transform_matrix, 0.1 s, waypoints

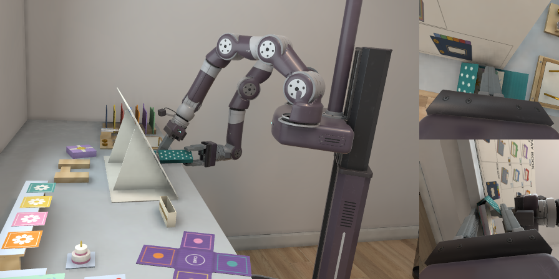R 457 42 838, 66 75 0, 0 1 100, 51. L 557 75 851, 41 27 -87, 56 -83 0, 0. Base. Camera 79 1408 1278, 21 -95 -25, -97 -24 9
right matrix: -0.748 -0.002 0.663 0.457 0.663 0.006 0.748 0.042 -0.006 1.000 -0.003 0.838; gripper: 0.051
left matrix: 0.723 0.556 0.411 0.557 0.486 -0.831 0.269 0.075 0.491 0.005 -0.871 0.851; gripper: 0.000
base: 0.000 0.000 0.000

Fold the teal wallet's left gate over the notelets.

right matrix: -0.750 -0.001 0.662 0.464 0.662 0.006 0.750 0.032 -0.005 1.000 -0.004 0.830; gripper: 0.031
left matrix: 0.723 0.552 0.416 0.555 0.481 -0.834 0.270 0.076 0.496 0.005 -0.868 0.848
